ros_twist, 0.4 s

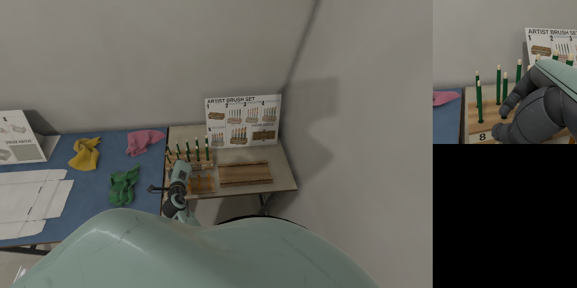R 280 477 885, 12 65 -75, 93 18 30, 5, tips 19 39 149, 21 74 150, 8 53 89, -13 49 79. Base. Head 40 54. Camera 86 46 1677, 45 37 -81, 64 -77 0

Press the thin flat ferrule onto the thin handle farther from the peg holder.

twist: {linear: {x: -0.022, y: 0.000, z: -0.012}, angular: {x: -0.41, y: -0.14, z: 0.56}}
gripper: {position: 0.005}
thumb: {thumb_x: 0.000, thumb_y: 0.000, thumb_z: 0.000}
index: {index_x: 0.000, index_y: 0.000, index_z: 0.000}
middle: {middle_x: 0.000, middle_y: 0.000, middle_z: 0.000}
ring: {ring_x: 0.000, ring_y: 0.000, ring_z: 0.000}
cmd_vel: {linear: {x: 0.000, y: 0.000}, angular: {z: 0.000}}
head: {pan: 0.00, tilt: 0.00}
